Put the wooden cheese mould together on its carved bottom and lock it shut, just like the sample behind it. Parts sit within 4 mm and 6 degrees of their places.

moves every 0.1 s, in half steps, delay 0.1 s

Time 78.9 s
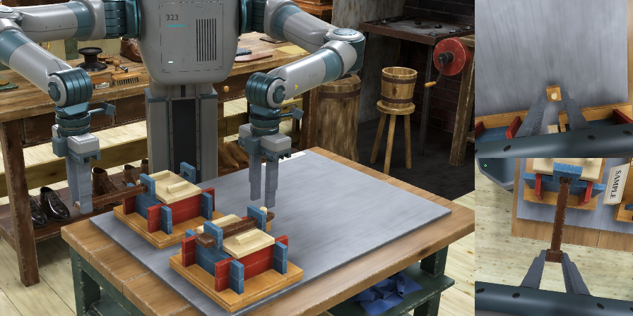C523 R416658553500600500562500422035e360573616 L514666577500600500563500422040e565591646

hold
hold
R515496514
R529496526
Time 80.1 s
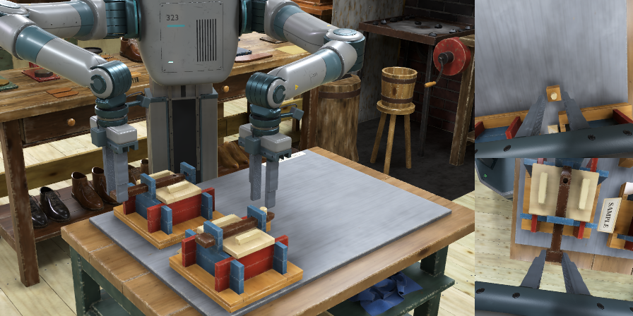C523 R433658567499600500562500422035e364571614 L514666578500600500563500422040e565591646

R543496537501500498500
R542496536
R538496534
R534496529
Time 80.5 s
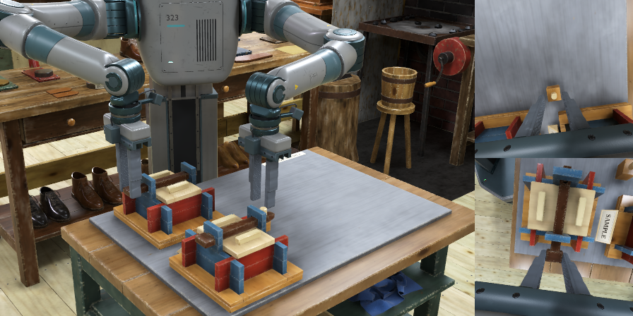C523 R439658572500600500562500422035e367570614 L514666577500600500563500422040e565591646

R526498522
R519498516
hold
hold
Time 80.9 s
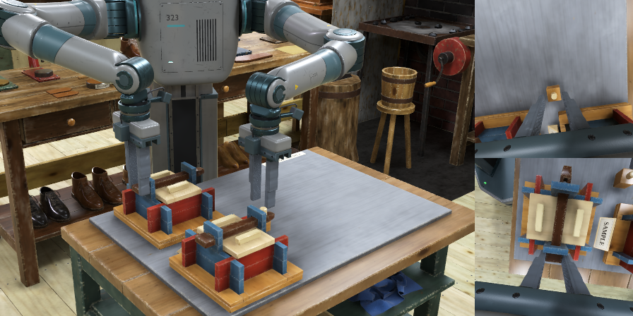C523 R443658575500600500562500422035e369570613 L514666578500600500563500422040e565591646

hold
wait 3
R500500504
hold
hold
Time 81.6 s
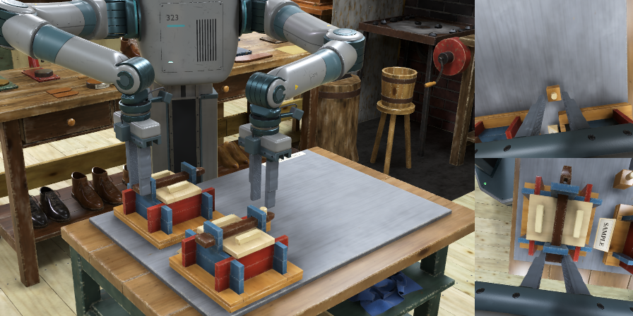C523 R443658576500600500562500422035e369570613 L514666578500600500563500422040e565591646

R501498503
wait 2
L501508503500496500500
L500520504500490500500
L500534504500488500500
L500542504500488500500e489520496
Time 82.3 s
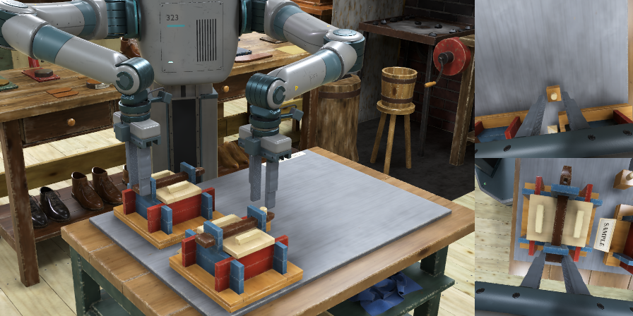C523 R443658576500600500562500422035e369570613 L514667578500600500564500423040e565592646

L501540503e489518496
L501534503e489518496
hold
L501510503
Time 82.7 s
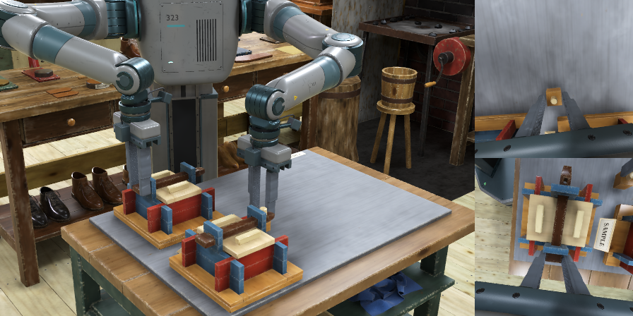C523 R443658576500600500562500422035e369570613 L513673578500600500568500426040e564595646

hold
R501500503500500500521 L501498503498500499460
L501498503
hold
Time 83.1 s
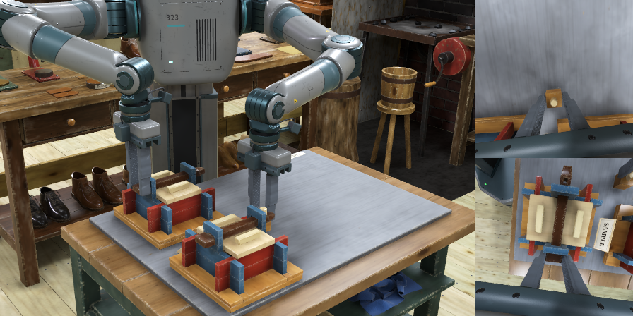C523 R443658576500600500562500422043e369570613 L513675578500600500568500426038e564596646

hold
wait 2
R501482503 L501484503
R497462501 L501468503
R480436498 L501442503
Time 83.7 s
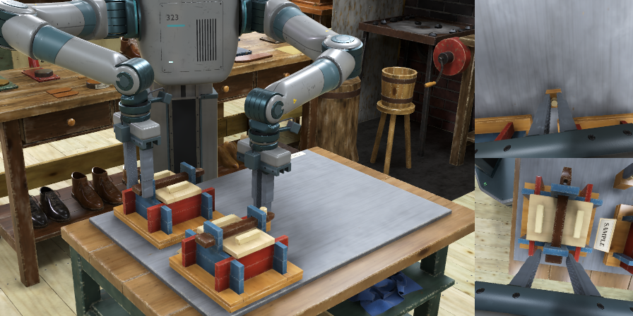C523 R443658576500600500562500422056e369570613 L514675578500600500568500426014e564595646

R460420493 L498426503
R434420487e456464523 L488426512
R416432481 L473432519
R416452481 L442438536502502501500
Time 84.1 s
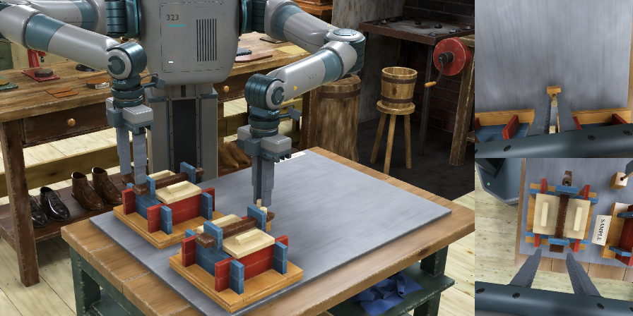C523 R439648574500600500562500422056e365566615 L513666578500600500568500426014e565591646

R432470486 L412434551502504501500
R458482492e481498510 L390430566502506501500e462460482
L379428573500508500500
L375428575500508500500
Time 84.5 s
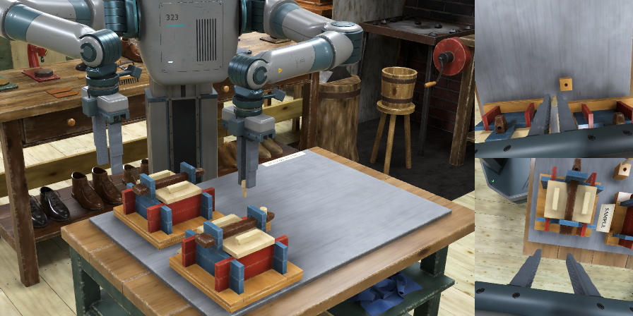C523 R427642572501600500562500422056e357563619 L502656584500600500567500425014e562586645

R499496502 L377432576502508501500
L388444569502506501500
L402460561
L431486543
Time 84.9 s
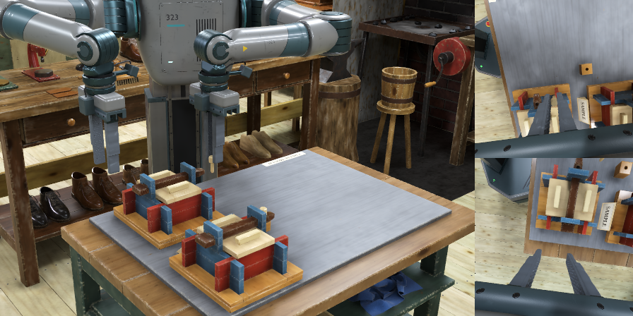C523 R426642571500600500562500422056e356563619 L483646595500600500564500423014e554579642

L459506527500502500500
L480514514
hold
hold
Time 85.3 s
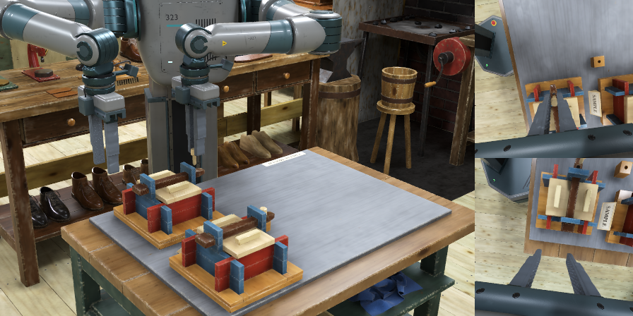C523 R426642571500600500562500422056e356563619 L474645600500600500563500422014e549579640

hold
hold
hold
L502504504499500502500
L505508503
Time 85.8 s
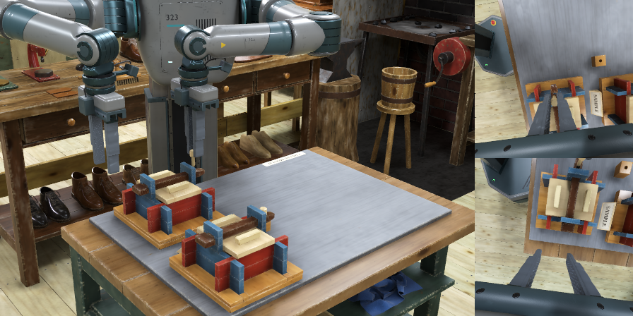C523 R426642571500600500562500422056e356563619 L474645600500600500563500422014e549579640

L505512503497500501500
L503512502
L502514504e500502500
L501514503e500506500
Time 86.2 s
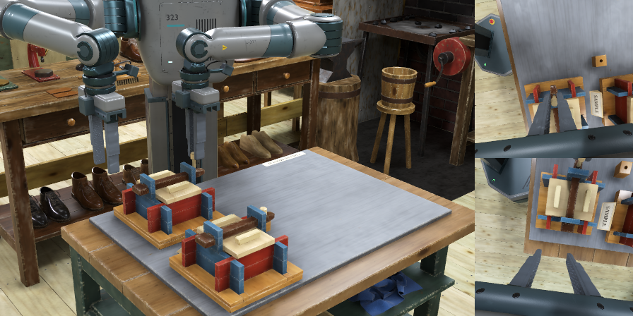C523 R426642571500600500562500422056e356563619 L474647600500600499562499422014e550580640

L501514503e500508500
L501514503e500514500
L503514502e500512500
L503514502
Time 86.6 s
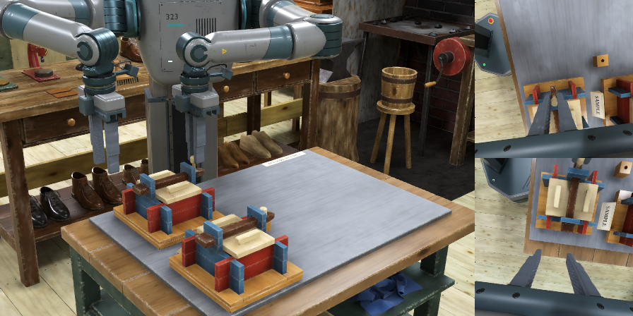C523 R426642571500600500562500422056e356563619 L474650600500600499562499422014e550581640

L502514501
L501514503
L501514503
L501514503
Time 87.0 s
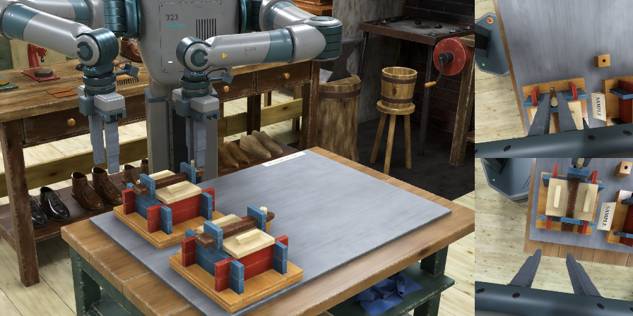C523 R426642571500600500562500422056e356563619 L474652600500600499562499422014e550582640

L501514503
L501510503
hold
hold
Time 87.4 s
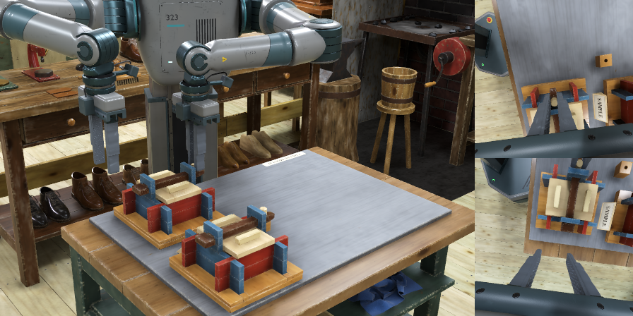C523 R426642571500600500562500422056e356563619 L474655600500600499562499422014e550584640

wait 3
L501502503
hold
hold
L502502501500500500526
hold
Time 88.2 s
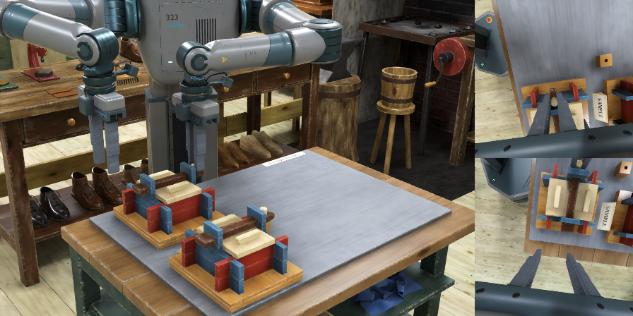C523 R426642571500600500562500422056e356563619 L474655600500600499563499422014e550584640

hold
hold
L502490504
L502478504
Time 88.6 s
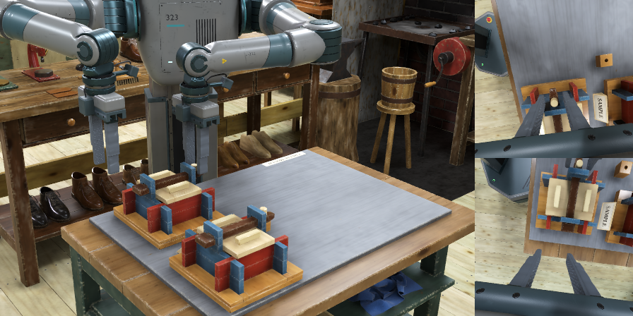C523 R426642571500600500562500422056e356563619 L474655600500600499562499422040e550584640

L501456505500500500505
L500428507
L500404516500500500512
L498392531e506438506
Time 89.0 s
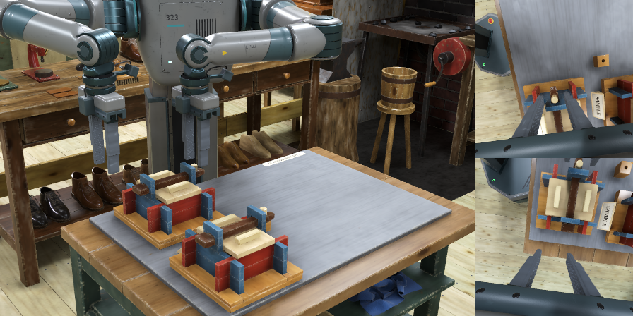C523 R426642571500600500562500422056e356563619 L474649600500600499563499422057e550582640

L495400544500500500513e505438507
L497418545
L498444536
L499466522
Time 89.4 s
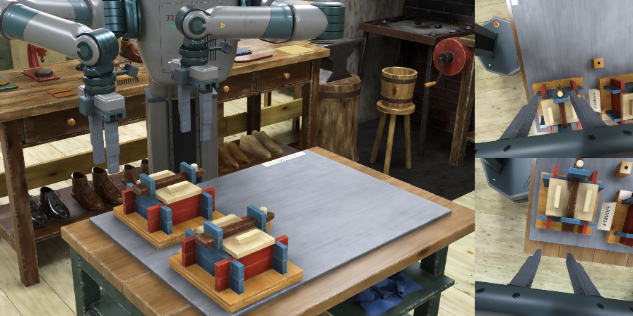C523 R426642571500600500562500422056e356563619 L473634606500600499563499422070e551572641

L500484512
hold
hold
hold
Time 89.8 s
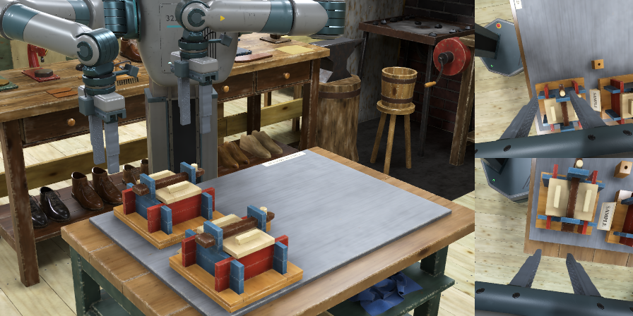C523 R426642571500600500562500422056e356563619 L473631607500600499563499422070e551570641

hold
hold
hold
hold
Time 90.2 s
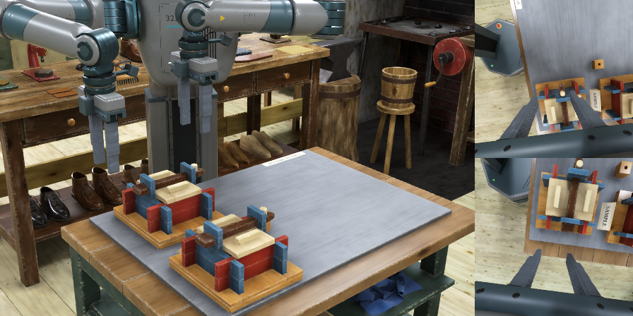C523 R426642571500600500562500422056e356563619 L473631608500600499563499422070e551570641

hold
hold
hold
hold
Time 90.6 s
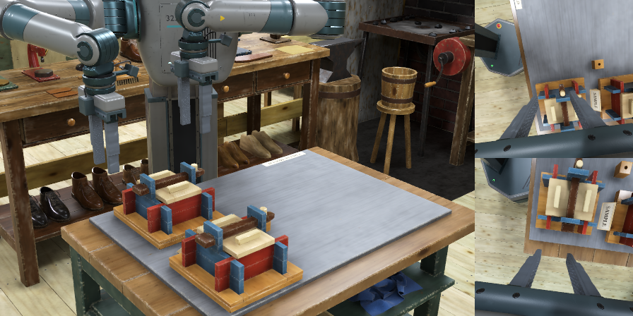C523 R426642571500600500562500422056e356563619 L473631607500600499563499422070e551570641

done
